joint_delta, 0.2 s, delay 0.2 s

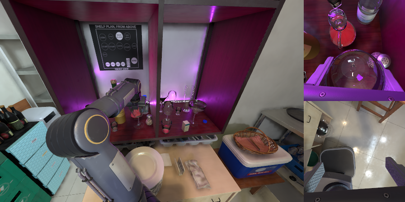R joints -13 -11 2 93 -22 93 11, 333 -269 505, 17 0 -99, 0 -100 1, 110. L joints 10 -14 -34 89 -26 63 9, 248 604 447, 24 34 -91, 82 -57 0, 73. Torso joints 591. Base. Head 58 30. Camera 19 77 840, 47 73 -50, 84 -54 0

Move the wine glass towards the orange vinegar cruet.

L502502494517501480500493 E500500
